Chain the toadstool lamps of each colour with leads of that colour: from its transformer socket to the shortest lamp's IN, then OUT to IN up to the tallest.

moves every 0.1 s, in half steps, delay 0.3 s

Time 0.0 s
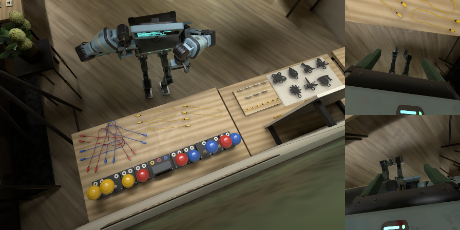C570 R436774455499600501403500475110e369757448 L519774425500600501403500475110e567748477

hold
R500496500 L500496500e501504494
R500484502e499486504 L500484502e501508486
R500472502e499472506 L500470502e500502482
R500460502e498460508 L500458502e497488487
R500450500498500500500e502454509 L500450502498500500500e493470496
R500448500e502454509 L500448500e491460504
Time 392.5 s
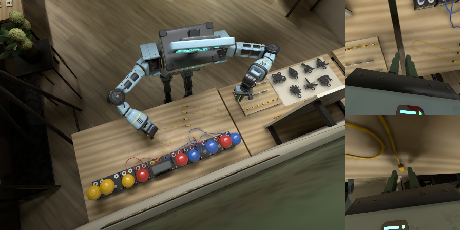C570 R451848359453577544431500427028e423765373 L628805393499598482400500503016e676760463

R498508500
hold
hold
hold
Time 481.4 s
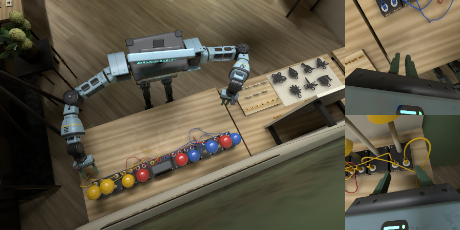C570 R384828266532572438411500454066e355775376 L601806383495598483404500528016e628765465

R557450596533466526500
R556468583528468527500
R551482570524470526500
R536492548518478519500
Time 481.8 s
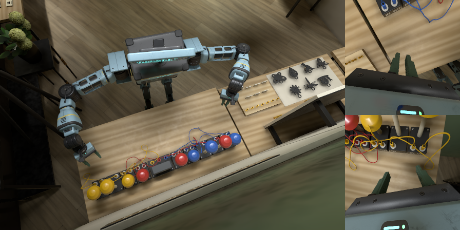C570 R392811287529590467426499433070e353768379 L602806383495598483404500528016e628765465

R524496528510488511500
R513500515505494503500
R506500508502498500500
hold
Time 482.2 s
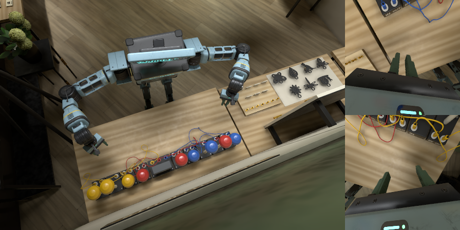C570 R402806302516598487441499419070e355766375 L602806383495598483404500528016e628765465

hold
hold
L500500500500500500540
L500500500500500500540
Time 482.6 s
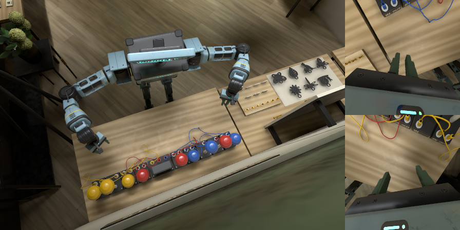C570 R404806304515598490443500418070e355766375 L602806383495598483404500528016e628765465

L500500500500500500540
L500500500500500500536
hold
hold
hold
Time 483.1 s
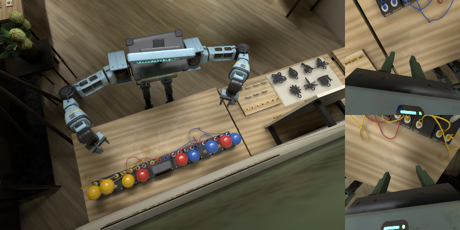C570 R404806304515598490443500418070e355766375 L602806383495598483404500528049e628765465

hold
hold
hold
hold
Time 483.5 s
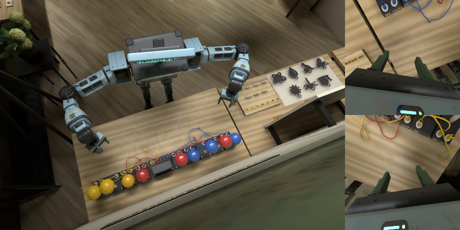C570 R404806304515598490443500418070e355766375 L602806383495598483404500528070e628765465

hold
hold
hold
hold
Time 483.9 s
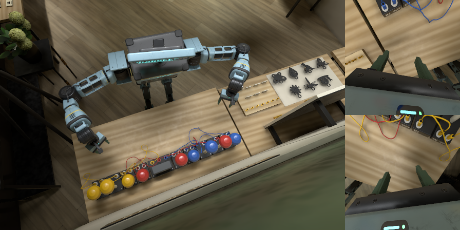C570 R404806304515598490443500418070e355766375 L602806383495598483404500528070e628765465

hold
hold
hold
hold
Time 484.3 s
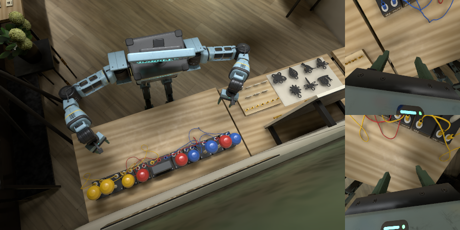C570 R404806304515598490443500418070e355766375 L602806383495598483404500528070e628765465

done
